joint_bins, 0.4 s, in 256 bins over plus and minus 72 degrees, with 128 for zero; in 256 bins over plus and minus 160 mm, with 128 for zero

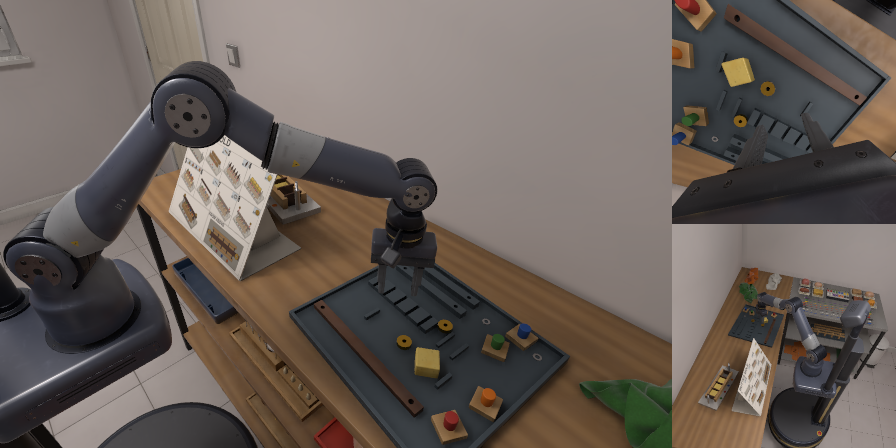R joints 39 54 54 0 72 -80, 517 -368 128, 0 1 -100, -65 76 1, 52. Torso joints 575. Base. Camera 69 -692 649, 55 61 -57, 74 -67 0

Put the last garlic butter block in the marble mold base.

141 147 105 128 133 121 120 128 128 128 128
